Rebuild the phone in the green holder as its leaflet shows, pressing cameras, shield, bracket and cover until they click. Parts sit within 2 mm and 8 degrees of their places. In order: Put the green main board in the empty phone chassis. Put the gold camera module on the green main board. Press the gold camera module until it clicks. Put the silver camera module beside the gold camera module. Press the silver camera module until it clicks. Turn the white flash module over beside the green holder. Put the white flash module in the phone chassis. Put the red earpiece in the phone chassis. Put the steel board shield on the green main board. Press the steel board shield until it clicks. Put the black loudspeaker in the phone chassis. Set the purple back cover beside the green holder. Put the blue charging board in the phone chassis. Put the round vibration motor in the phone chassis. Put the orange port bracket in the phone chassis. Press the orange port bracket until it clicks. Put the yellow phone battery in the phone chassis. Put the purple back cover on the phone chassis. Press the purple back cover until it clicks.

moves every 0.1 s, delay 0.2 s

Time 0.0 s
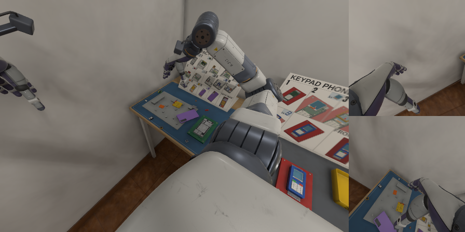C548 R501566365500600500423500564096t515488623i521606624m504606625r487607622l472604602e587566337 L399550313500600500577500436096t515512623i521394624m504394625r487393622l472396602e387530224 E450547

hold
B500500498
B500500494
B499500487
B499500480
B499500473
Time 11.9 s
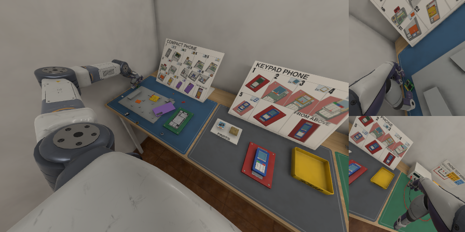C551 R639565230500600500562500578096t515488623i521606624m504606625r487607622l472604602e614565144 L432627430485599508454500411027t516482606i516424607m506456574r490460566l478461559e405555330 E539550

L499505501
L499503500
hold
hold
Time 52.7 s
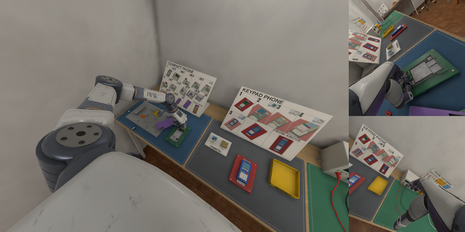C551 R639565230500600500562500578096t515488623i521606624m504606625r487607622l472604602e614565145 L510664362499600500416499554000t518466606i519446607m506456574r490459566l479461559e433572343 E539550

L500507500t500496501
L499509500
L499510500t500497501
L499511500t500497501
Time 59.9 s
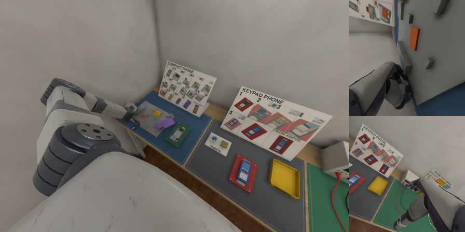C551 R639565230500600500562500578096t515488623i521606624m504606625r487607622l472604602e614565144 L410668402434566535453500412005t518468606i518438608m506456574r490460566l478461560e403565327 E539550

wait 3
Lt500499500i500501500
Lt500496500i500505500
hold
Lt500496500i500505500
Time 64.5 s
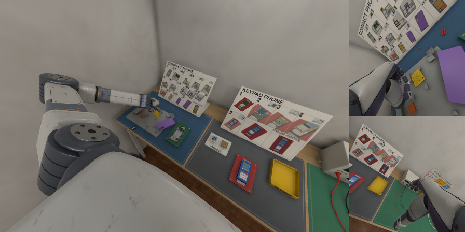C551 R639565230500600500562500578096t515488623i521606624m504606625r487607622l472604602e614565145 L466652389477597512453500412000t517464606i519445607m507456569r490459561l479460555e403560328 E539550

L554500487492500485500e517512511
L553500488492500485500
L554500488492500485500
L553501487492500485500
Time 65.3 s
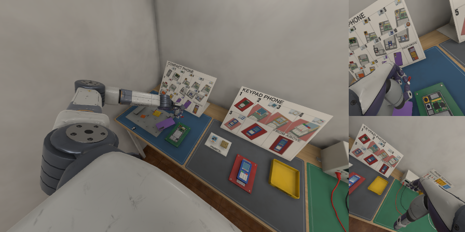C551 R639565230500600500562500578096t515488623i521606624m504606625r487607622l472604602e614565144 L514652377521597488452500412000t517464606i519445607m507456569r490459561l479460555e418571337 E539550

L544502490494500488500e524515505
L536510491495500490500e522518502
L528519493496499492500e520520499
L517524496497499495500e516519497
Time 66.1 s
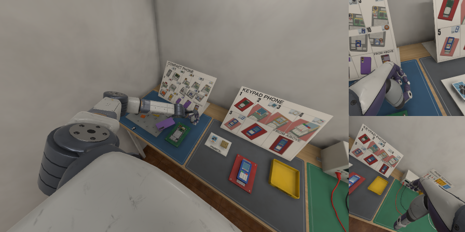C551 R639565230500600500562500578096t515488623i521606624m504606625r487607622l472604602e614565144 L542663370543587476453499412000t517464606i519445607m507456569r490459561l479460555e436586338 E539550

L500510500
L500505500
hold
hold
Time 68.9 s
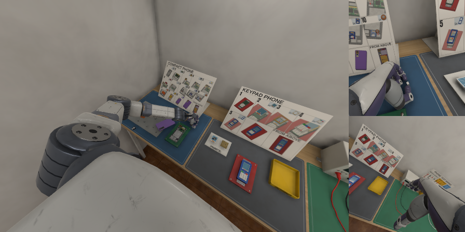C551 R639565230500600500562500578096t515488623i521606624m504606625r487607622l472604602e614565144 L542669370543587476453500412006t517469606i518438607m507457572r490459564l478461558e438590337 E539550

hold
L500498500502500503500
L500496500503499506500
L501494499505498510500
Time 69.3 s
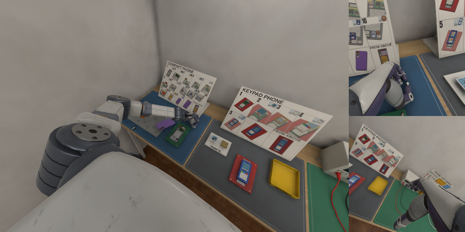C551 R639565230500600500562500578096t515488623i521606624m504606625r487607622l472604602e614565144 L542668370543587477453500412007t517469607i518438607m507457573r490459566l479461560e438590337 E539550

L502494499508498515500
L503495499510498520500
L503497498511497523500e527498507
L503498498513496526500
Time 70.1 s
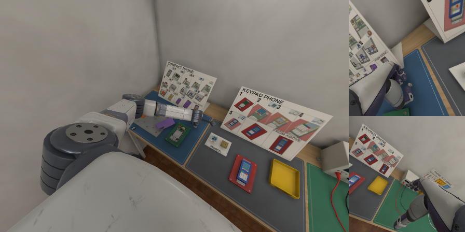C551 R639565230500600500562500578096t515488623i521606624m504606625r487607622l472604602e614565144 L541666370489599505460500408007t517469607i518437607m507457574r490459566l479461560e454591340 E539550

L503502499509497523500
L502502499508497520500
L501502499506498517500
L501501499505498514500
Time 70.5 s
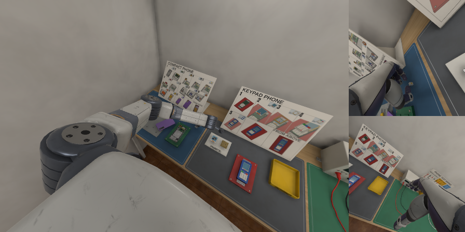C551 R639565230500600500562500578096t515488623i521606624m504606625r487607622l472604602e614565144 L541665370456588517465500406007t517469607i518437607m507457574r490459566l479461560e473591338 E539550

L501501499504499511500
L501500500503499508500
L500500500502499506500
hold
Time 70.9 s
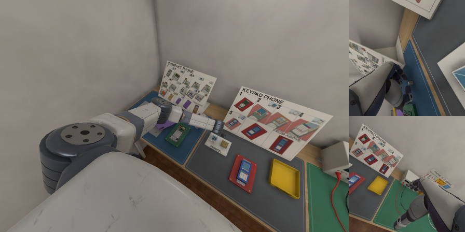C551 R639565230500600500562500578096t515488623i521606624m504606625r487607622l472604602e614565145 L540665370440577521467500406007t517469607i518437607m507457574r490459566l479461560e484593335 E539550

hold
hold
L500503500
L501505501500501500500
L501506500
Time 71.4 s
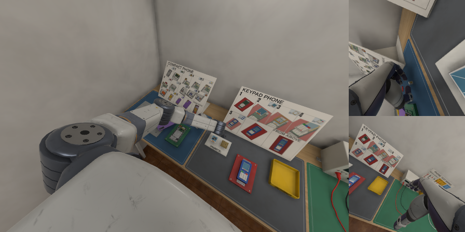C551 R639565230500600500562500578096t515488623i521606624m504606625r487607622l472604602e614565145 L540665370436574522468500405007t517469607i518437607m507457574r490459566l479461560e487593333 E539550

L500505500
L500504500
L500503500
L500502500
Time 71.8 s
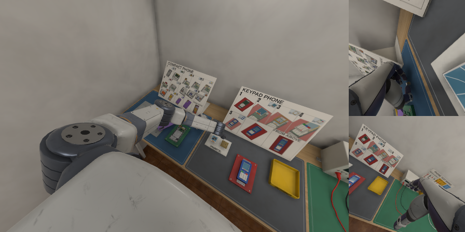C551 R639565230500600500562500578096t515488623i521606624m504606625r487607622l472604602e614565144 L540667370437574522467500406007t517469607i518437607m507457574r490459566l479461560e488594332 E539550

hold
hold
Lt500495500i500504501
hold
Li500505500
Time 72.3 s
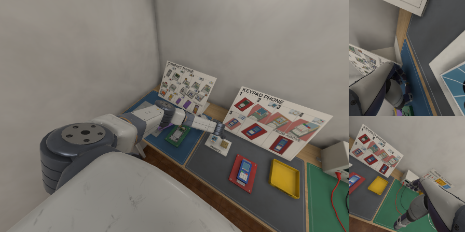C551 R639565230500600500562500578096t515488623i521606624m504606625r487607622l472604602e614565144 L540668370437574522467500406007t517469607i518437607m507457574r490459566l479461560e488595332 E539550

Li501506500
Lt500499500
Lt500502500i500501500
Lt500500498i500501498m500500499r500500499l500500499
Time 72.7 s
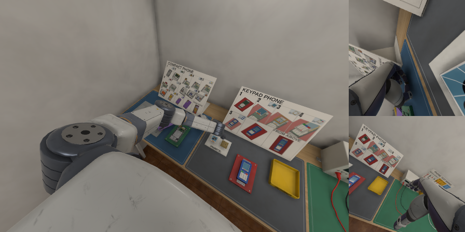C551 R639565230500600500562500578096t515488623i521606624m504606625r487607622l472604602e614565145 L540668370437574522467500406000t517464607i518443608m507457574r490459566l479461560e488595332 E539550

Lm500500497r500500497l500500497
Lt501498499i501503499
Lm500500497r500500497
Lm500500498r500499497l500499498
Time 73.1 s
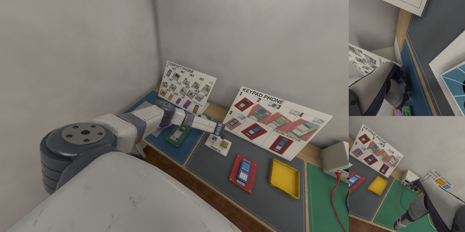C551 R639565230500600500562500578096t515488623i521606624m504606625r487607622l472604602e614565145 L540668370437574522467500406000t517465606i519444607m507457572r490459565l479461559e488595332 E539550

Lt500498499m500500498
Li500502499
L500500500500500499500l501500499
L500498500499500497500
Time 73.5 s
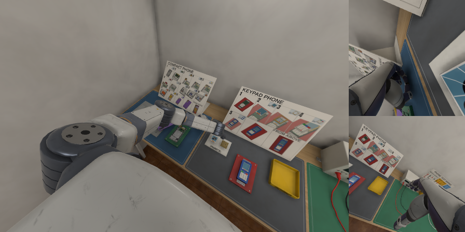C551 R639565230500600500562500578096t515488623i521606624m504606625r487607622l472604602e614565145 L540668370437574522467500406000t518465606i519445608m507457569r490459561l478460556e488595332 E539550

L499496500498500495500
L499495501497500491500
L499496501495500487500e478494511
L498497501494500483500e470494512
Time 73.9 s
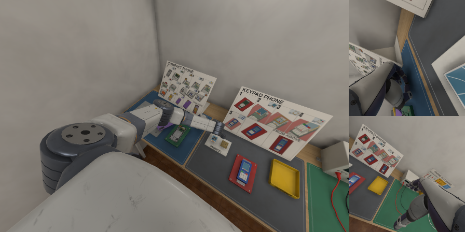C551 R639565230500600500562500578096t515488623i521606624m504606625r487607622l472604602e614565145 L540668370440577521467500406000t518465606i519445608m507457569r490459561l479460555e485594333 E539550

L498498500493500479500
L497499500491500476500
L497499501490500474500
L497500501490500473500
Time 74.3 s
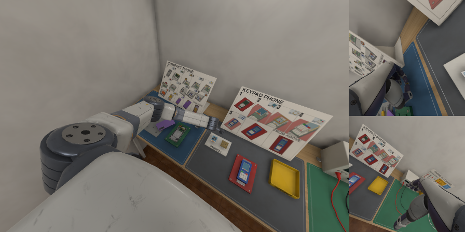C551 R639565230500600500562500578096t515488623i521606624m504606625r487607622l472604602e614565144 L541667370460590515466500406000t518465606i519445608m507457569r490459561l479460555e473592338 E539550

L498501501491500474500e459498500
L498501501492500476500
L498501501492500477500
L498502501492500480500
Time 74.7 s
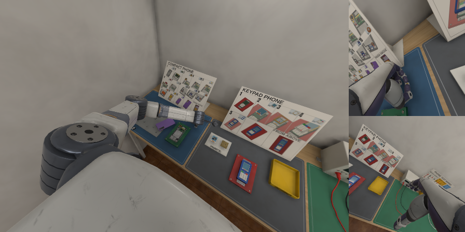C551 R639565230500600500562500578096t515488623i521606624m504606625r487607622l472604602e614565144 L541667370497600501466500406000t517465606i519445608m507457569r490459561l479460555e455592339 E539550

L498502501493499482500
L498502500495499484500
L499502500496500487500
L499503501496500489500
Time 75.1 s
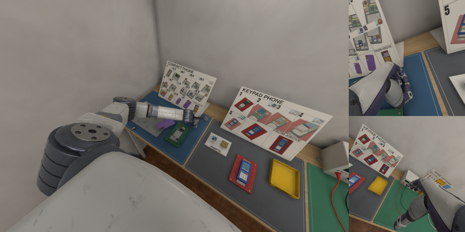C551 R639565230500600500562500578096t515488623i521606624m504606625r487607622l472604602e614565144 L542667370526596490467500406000t517465606i519445608m507457569r490459561l479460555e443593337 E539550

L500504500497500491500
L499504500498500494500
L499504500499500496500
L500503500499500498500
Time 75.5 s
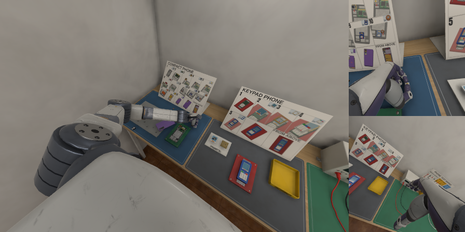C551 R639565230500600500562500578096t515488623i521606624m504606625r487607622l472604602e614565145 L542668370542589485467500406000t517465606i519445608m507457569r490459561l479460555e439594334 E539550

L500501500
hold
hold
Lt500499500
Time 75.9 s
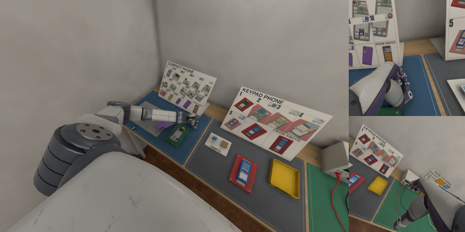C551 R639565230500600500562500578096t515488623i521606624m504606625r487607622l472604602e614565144 L542669369545588484467500406000t517465606i519445608m507457569r490459561l479460555e438595334 E539550

Li500501500
Lt500501500i500499500
Lt500504501i500497500
Lt500506501i499494500
Lt500506500i499492500m500500503r500500502l500500502
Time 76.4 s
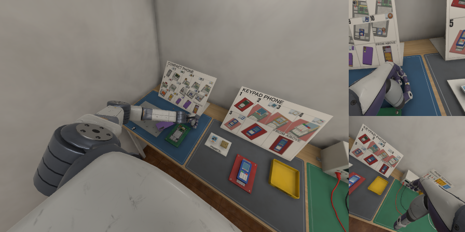C551 R639565230500600500562500578096t515488623i521606624m504606625r487607622l472604602e614565144 L542669369545588484467500406000t517465606i519445608m507457569r490459561l479460555e438595334 E539550

Lt500501500m500500504
Lm500500504
L500499500m499500503r500500502l500500502
L500493500r500500502
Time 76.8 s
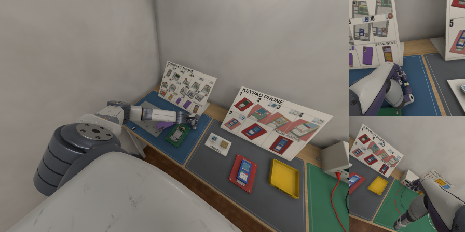C551 R639565230500600500562500578096t515488623i521606624m504606625r487607622l472604602e614565144 L542669369545588484467500406009t517471607i518437608m507457571r490459562l479460556e438595334 E539550

L500486500500502500500r500500502e497489506
L501480501501509502500l500500501e499478513
L502480501503517505500r500501501e503469519
L501487501504524507500r500501501e509465521
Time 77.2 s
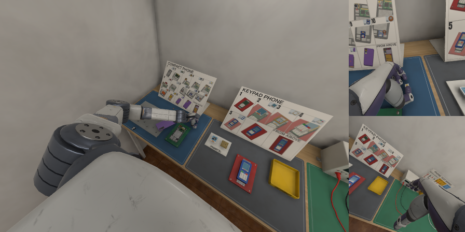C551 R639565230500600500562500578096t515488623i521606624m504606625r487607622l472604602e614565144 L542667369545588483466500406008t517470607i518436608m506457574r490459564l478460558e437593335 E539550

L502495500504528508500l501501501
L501498501505528507500
L501499501505525506500
L500499501506522505500
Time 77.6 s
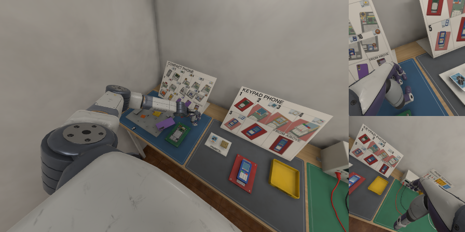C551 R639565230500600500562500578096t515488623i521606624m504606625r487607622l472604602e614565145 L542661369530592476438500422008t517469607i518436608m506457574r490460566l478460559e441579343 E539550

L501499501506521504500
L501499499506525504500e502515496
L501499498507528504500e498525492
L499501498509531503500
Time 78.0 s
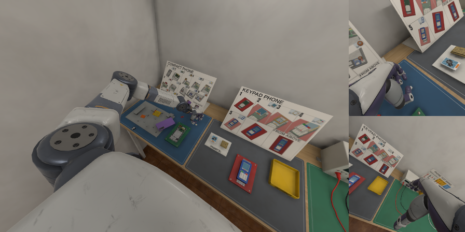C551 R639565230500600500562500578096t515488623i521606624m504606625r487607622l472604602e614565145 L541661370515596477415500447008t517469607i518436608m506457574r490460566l479461560e448570348 E539550

L501500499510532502500
L501500498510532501500
L500500499510530500500
L499502499508526499500
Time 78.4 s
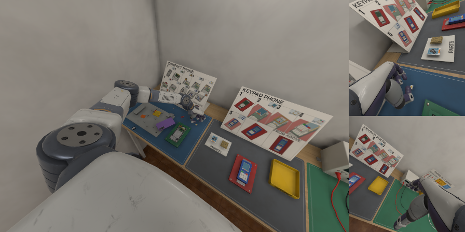C551 R639565230500600500562500578096t515488623i521606624m504606625r487607622l472604602e614565144 L542661370501599485401500488008t517469607i518436608m506457574r490460566l479461560e450578345 E539550

L499504500506520499500
L499507499505515499500
L500509499503508499500
L500509500501503500500e505502499
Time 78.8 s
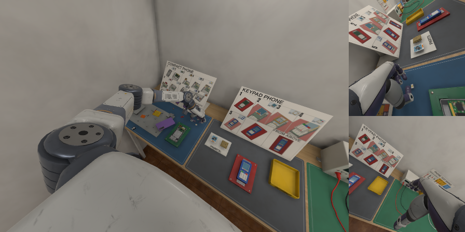C551 R639565230500600500562500578096t515488623i521606624m504606625r487607622l472604602e614565145 L541662370499600497403500525008t517469607i518436608m506457574r490460566l479461560e453582344 E539550

hold
hold
L500500500
hold
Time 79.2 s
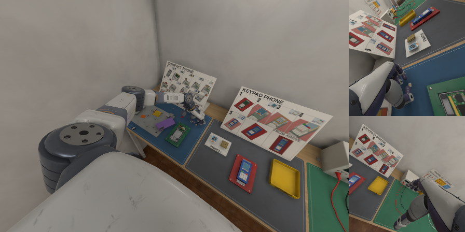C551 R639565230500600500562500578096t515488623i521606624m504606625r487607622l472604602e614565144 L541665369499600500406499533008t517469607i518436608m506457574r490460566l479461560e455583344 E539550

L500501501500501500500
L500504501500503500500
L500507501500506500500
L500509501500507499500
L500508500500507499500
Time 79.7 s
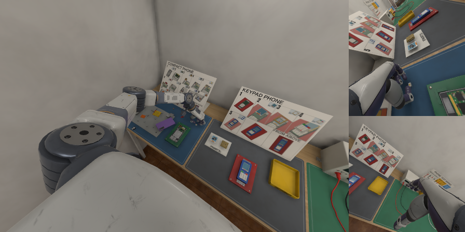C551 R639565230500600500562500578096t515488623i521606624m504606625r487607622l472604602e614565145 L541666370499600500407499536008t517469607i518436608m506457574r490460566l479461560e456584344 E539550

L499507500500505500500
L500504500500503500500
L500502500500502500500
hold
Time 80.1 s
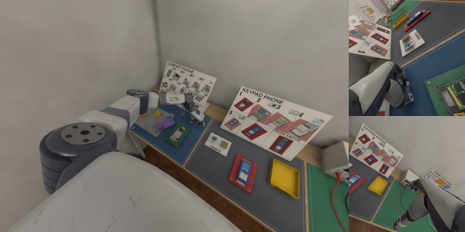C551 R639565230500600500562500578096t515488623i521606624m504606625r487607622l472604602e614565144 L541669370500600500410500544008t517469607i518436608m506457574r490460566l479461560e460586342 E539550

hold
Lt500498500i500503500
Lt500495500i500505500
Li500505500
Li501506500
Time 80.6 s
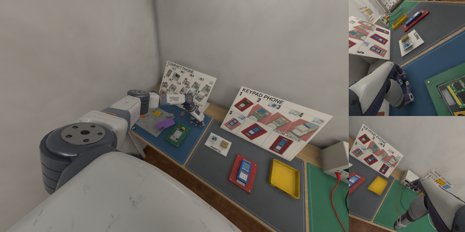C551 R639565230500600500562500578096t515488623i521606624m504606625r487607622l472604602e614565144 L541669370500600500411500545007t517469607i518437608m506457574r490460566l479461560e461587342 E539550

Li501506500
Lt500500499i500501499
Lt500501498i500502498l500500499
Lt501498497i501503497m500500497r500500497l500500497
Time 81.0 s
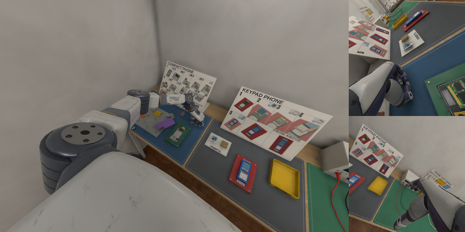C551 R639565230500600500562500578096t515488623i521606624m504606625r487607622l472604602e614565145 L541669370500600500411500545001t517466607i519442609m506457574r490460566l479461560e461587342 E539550

L500500500
L500495500t500496499i500504499m500500497r500500497
L500488500t500497499m501500497r500500497l501499497
L497479499m501500497
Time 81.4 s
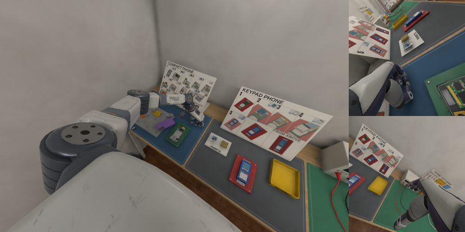C551 R639565230500600500562500578096t515488623i521606624m504606625r487607622l472604602e614565144 L541669370500600500411500545001t518466606i519443608m506457571r490460563l479461557e461587342 E539550

L492471497500501500500m500500497r500500497
L477473492500503500500m500500497r500499497l500499498e469481506
L461482486499505500500e458482502
L451493483499505500500
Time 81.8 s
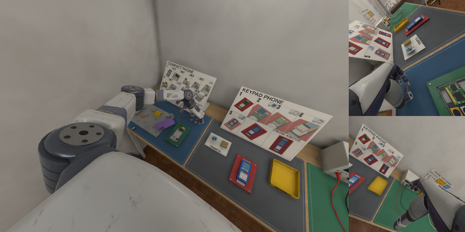C551 R639565230500600500562500578096t515488623i521606624m504606625r487607622l472604602e614565144 L538659369500600501411500546001t518466606i518443608m507457568r490460560l479460554e455582344 E539550

L451498483500505500500m500499498r499499499l500499499
L456501484500505500500
L462504486499505500500
L473510490499504501500
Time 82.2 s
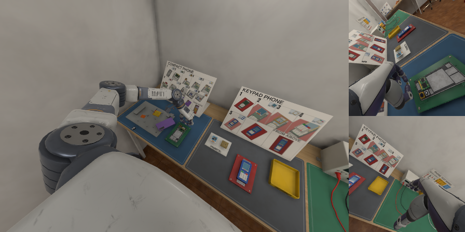C551 R639565230500600500562500578096t515488623i521606624m504606625r487607622l472604602e614565144 L519656362500600501415500552001t518466606i518443608m507456565r490459558l478459553e437576343 E539550

L484515495
L492515498499501500500
L497513499
L500508500
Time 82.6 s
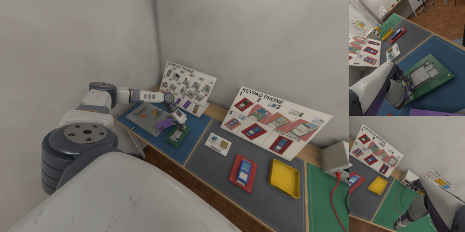C551 R639565230500600500562500578096t515488623i521606624m504606625r487607622l472604602e614565145 L508661359500600500417500556002t518466606i518443608m507456564r490458558l478458552e428576340 E539550

hold
hold
hold
L500501500
L500502500500499500500
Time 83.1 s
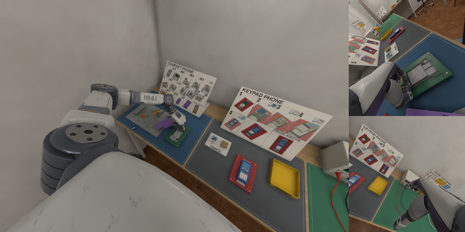C551 R639565230500600500562500578096t515488623i521606624m504606625r487607622l472604602e614565145 L508663358500600500417500556002t518466606i518443608m507456564r490458558l478458552e428577339 E539550

L500503500500498500500
L500503500500498500500
L500503500
L500503500
